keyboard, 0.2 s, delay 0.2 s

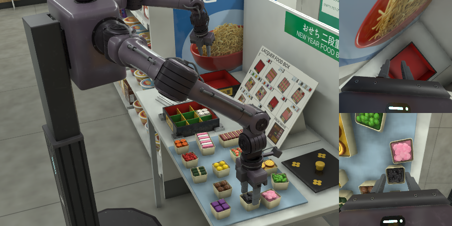R 201 927 1063, 0 100 0, 40 0 -92, 53. L 126 805 1979, 14 95 29, 89 1 -45, 30. Base. Camera 980, -3 50 87, 100 6 0

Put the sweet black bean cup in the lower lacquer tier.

R> r6 x3
